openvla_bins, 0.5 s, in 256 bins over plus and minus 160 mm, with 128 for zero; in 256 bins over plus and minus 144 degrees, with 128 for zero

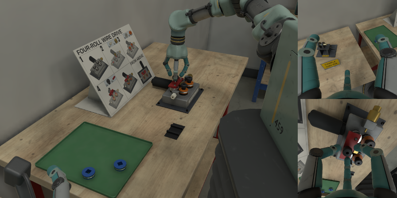R 120 -107 1184, 0 85 52, 80 31 -52, 38, tips 0 -27 146, 23 14 146, -23 13 146. L -175 166 343, -67 11 74, 46 -72 52, 142, tips 0 82 147, 71 -41 147, -71 -41 147. Base. Camera 624, 0 -86 -51

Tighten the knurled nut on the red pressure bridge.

128 128 128 128 134 132 46 128 135 128 123 125 128 133 125 128 128 128 128 128 128 128 255 128 128 128 128 128 128 128 128 128 128 128 128
